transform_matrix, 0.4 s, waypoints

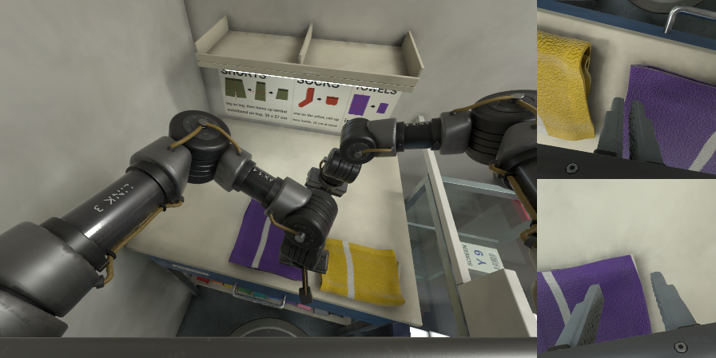R 552 -158 220, 28 11 -95, -26 -95 -18, 50. L 325 -97 201, 13 -13 -98, 26 96 -10, 8. Base. Head 0 52. Camera 126 0 831, 62 0 -78, 0 -100 0
right matrix: 0.926 -0.256 0.278 0.552 -0.294 -0.950 0.105 -0.158 0.237 -0.179 -0.955 0.220; gripper: 0.050
left matrix: -0.956 0.263 0.129 0.325 0.246 0.960 -0.135 -0.097 -0.159 -0.097 -0.982 0.201; gripper: 0.008
base: 0.000 0.000 0.000
head: -0.001 0.901

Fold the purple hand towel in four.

right matrix: 0.953 0.179 0.245 0.538 0.137 -0.974 0.178 -0.168 0.271 -0.136 -0.953 0.225; gripper: 0.054
left matrix: -0.978 -0.182 0.101 0.363 -0.189 0.980 -0.064 -0.032 -0.087 -0.081 -0.993 0.218; gripper: 0.054
